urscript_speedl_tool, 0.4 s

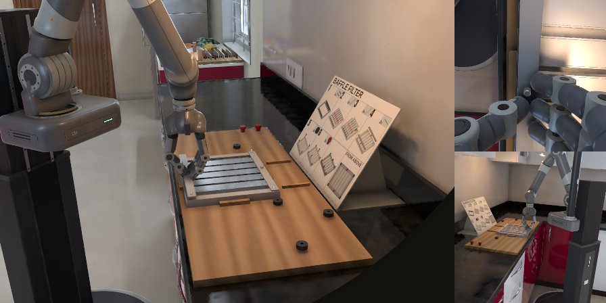R -125 512 1215, 0 100 0, 98 0 17, 0, tips 0 -13 175, 30 9 178, 0 9 177, -30 9 179. Base. Camera 586, -1 36 93, 100 3 0

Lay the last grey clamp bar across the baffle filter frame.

speedl(in_tool([0.002, -0.001, 0.008, -0.02, -0.04, 0.00]), a=5)
rq_move(255)
set_thumb([0.000, 0.000, 0.000])
set_index([0.000, 0.000, 0.000])
set_middle([0.000, 0.000, 0.000])
set_ring([0.000, 0.000, 0.000])
set_base([0.000, 0.000, 0.000])
